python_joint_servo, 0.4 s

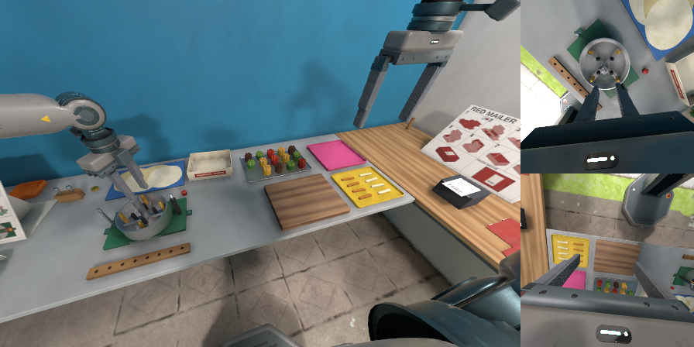R joints -6 129 23 108 -49 90 -152, 442 -427 419, 0 0 -100, 0 100 0, 128. L joints 115 41 -117 102 -73 77 115, 607 248 189, 0 -1 -100, 87 -49 0, 40. Torso joints 705. Base. Camera 135 -24 600, 72 -21 -67, -28 -96 0
right.servo_j([-0.104, 2.252, 0.397, 1.886, -0.851, 1.568, -2.650])
right.gripper.move(0.128)
left.servo_j([2.014, 0.721, -2.042, 1.782, -1.278, 1.338, 2.006])
left.gripper.move(0.040)
torso.move(0.705)
base.move(0.000, 0.000, 0.000)

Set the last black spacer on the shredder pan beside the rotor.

right.servo_j([-0.104, 2.254, 0.398, 1.883, -0.849, 1.570, -2.651])
left.servo_j([2.079, 0.943, -2.103, 1.829, -1.313, 1.393, 1.841])
torso.move(0.703)
